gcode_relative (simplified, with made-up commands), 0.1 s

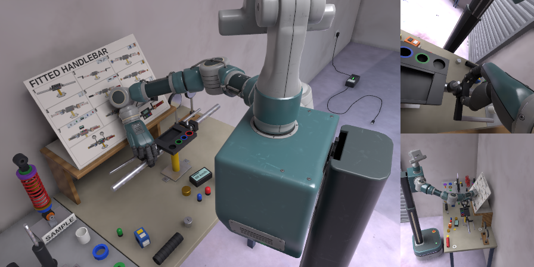R 515 -188 164, -3 4 -100, -87 49 4, 27, tips 11 23 124, 25 66 125, 6 64 124, -10 43 56, -22 42 51. Base. Camera -52 454 924, 38 -68 -62, -89 -46 -3

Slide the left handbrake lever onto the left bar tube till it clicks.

G91 G1 X-0.7 Y-7.7 Z-1.0 A-0.2 B0.3 C-0.5 S11.6
M100 (base) 0.0 0.2 0.1
